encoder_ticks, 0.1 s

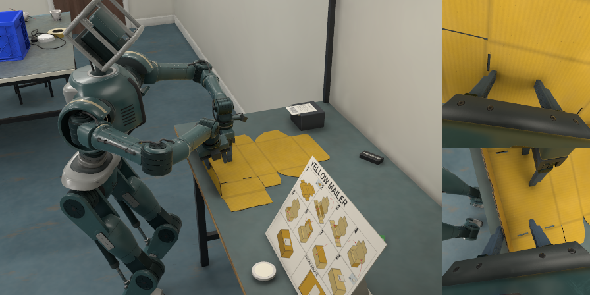R joints 88 29 -99 106 -88 58 -43, 413 6 77, 1 41 -91, 88 43 20, 53. L joints 71 46 -86 110 -106 85 92, 416 177 15, 1 0 -100, 46 -89 0, 80. Torso joints 369. Base. Camera 788 -1571 1090, -19 84 -51, 98 19 -4
3054,2381,923,3258,1043,2705,1560,53,2858,2570,1069,3299,842,3019,3089,80,369,0,0,2048

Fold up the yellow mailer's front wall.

3057,2253,917,3061,1140,2828,1499,52,2849,2574,1065,3298,836,3005,3081,80,368,0,0,2048
